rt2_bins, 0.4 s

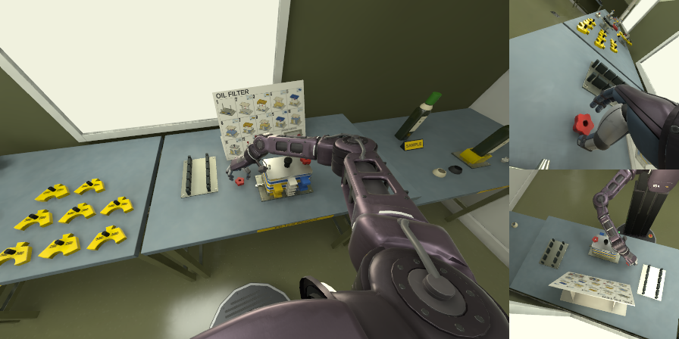R 540 -115 46, 0 0 -100, 37 93 0, 50, tips 12 8 104, 20 70 105, 5 70 105, -8 34 55, -18 33 50. Base. Head -20 50. Camera 124 -29 601, 60 -22 -77, -34 -94 0

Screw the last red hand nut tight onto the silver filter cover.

0 129 128 111 128 128 129 95 128 128 128 128 128 128 128 128 128 128 128 128 128 128 128 128 128 128 128 128
